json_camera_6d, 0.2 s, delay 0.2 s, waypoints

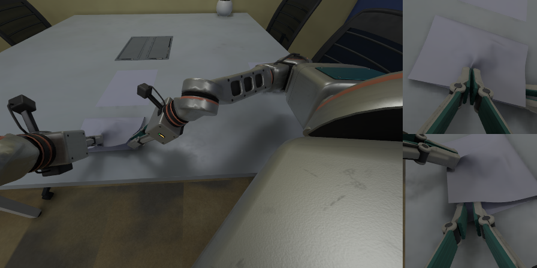R -202 21 464, -76 37 53, 8 -76 65, 12. L -306 17 439, -11 -8 99, 99 -12 10, 1. Camera 387, 0 -65 -76
{"right": {"position": [-0.202, 0.021, 0.464], "rotation": [-0.642, -0.538, -0.547, 0.083, -0.758, 0.647], "gripper": 0.012}, "left": {"position": [-0.306, 0.017, 0.439], "rotation": [-0.112, -0.990, -0.089, 0.988, -0.121, 0.099], "gripper": 0.001}}

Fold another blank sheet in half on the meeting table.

{"right": {"position": [-0.203, 0.022, 0.465], "rotation": [-0.646, -0.537, -0.543, 0.085, -0.756, 0.649], "gripper": 0.013}, "left": {"position": [-0.305, 0.032, 0.456], "rotation": [-0.109, -0.989, -0.097, 0.988, -0.118, 0.097], "gripper": 0.000}}
